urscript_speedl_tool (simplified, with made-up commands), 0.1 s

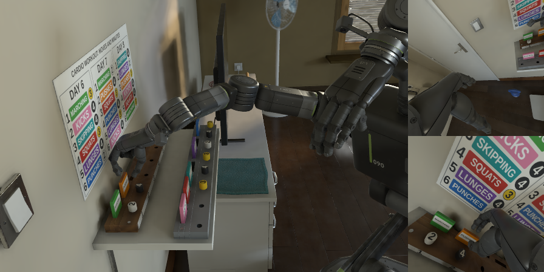R -250 549 870, -26 96 0, -96 -26 7, 26, tips 15 26 124, 24 67 125, 6 67 125, -10 40 64, -22 39 59. L 224 322 595, 0 100 0, 85 0 52, 96, tips 15 12 123, 21 -106 124, 4 -106 125, -13 -107 122, -28 -104 102. Base. Camera 1501, -3 46 89, 100 7 0

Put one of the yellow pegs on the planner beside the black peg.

right: speedl(in_tool([-0.007, -0.201, -0.073, 0.00, 0.04, -0.17]), a=5)
right: rq_move(171)
right: set_thumb([0.000, 0.000, 0.000])
right: set_index([0.000, 0.000, 0.000])
right: set_middle([0.000, 0.000, 0.000])
right: set_ring([0.000, 0.000, 0.012])
right: set_little([0.000, 0.000, 0.000])
left: speedl(in_tool([-0.002, 0.004, -0.002, 0.00, 0.00, 0.00]), a=5)
left: rq_move(0)
left: set_thumb([0.000, 0.000, 0.000])
left: set_index([0.000, 0.000, 0.000])
left: set_middle([0.000, 0.000, 0.000])
left: set_ring([0.000, 0.000, 0.000])
left: set_little([0.000, 0.000, 0.000])
set_base([0.000, 0.000, 0.00])
